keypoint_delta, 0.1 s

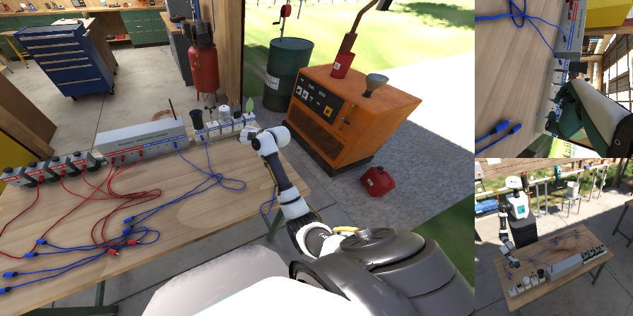R 57 529 578, 11 68 72, -99 0 14, 9, tips 17 29 107, 18 64 108, 7 43 74, -10 41 66, -22 39 59. Base. Head -22 48. Camera 635, 0 75 66, 100 0 0

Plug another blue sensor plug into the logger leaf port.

R511504496494500501494500499t500500500i500501500m500501499r500500500l500500500 B500500500
